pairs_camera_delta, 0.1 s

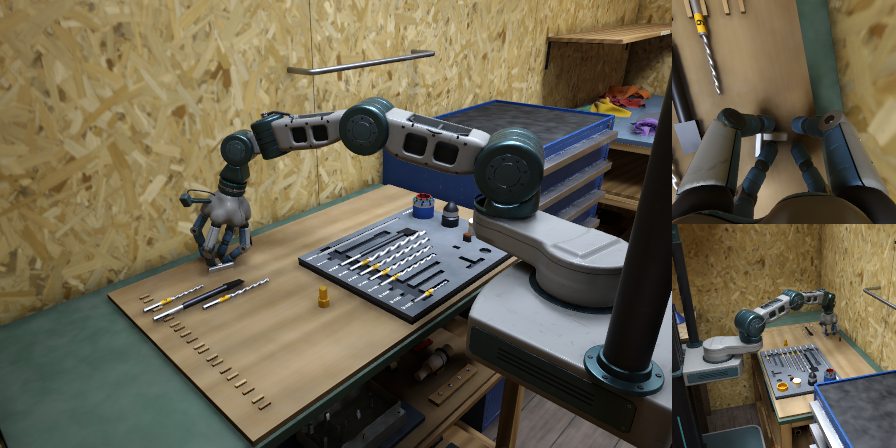R -275 70 1141, -28 89 36, 20 -32 93, 37, tips 0 -29 157, 27 0 158, 0 27 157, -25 0 156. Base. Camera 567, -3 -91 -42

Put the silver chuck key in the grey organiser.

position x=+0 y=-4 z=-2 rotation rx=+0.0 ry=+0.0 rz=-0.1 grip=-1 thumb thumb_x=+0 thumb_y=-1 thumb_z=+0 index index_x=-1 index_y=+0 index_z=-1 middle middle_x=+0 middle_y=-1 middle_z=-1 ring ring_x=-3 ring_y=+0 ring_z=+1 | base forward=+0 left=+0 turn_left=+0.0
